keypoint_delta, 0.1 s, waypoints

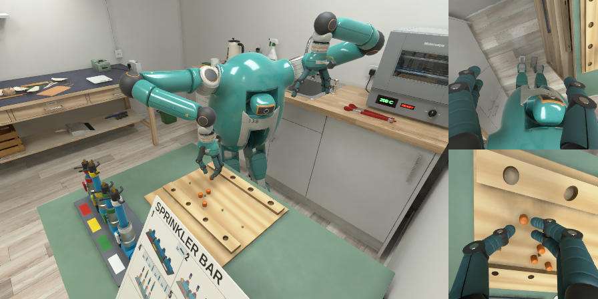R -48 587 760, 4 100 -4, 87 -6 -50, 24, tips 0 -21 146, 12 20 147, -12 20 147. L 342 304 913, 0 100 0, -93 0 -36, 126, tips 0 75 145, 12 -74 147, -12 -74 147. Base. Camera 635, 1 53 84, 100 -2 0

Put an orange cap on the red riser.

R503519505505500498496500503t500504500i500496500m500495500 L499501500501500500501499500 B500500500
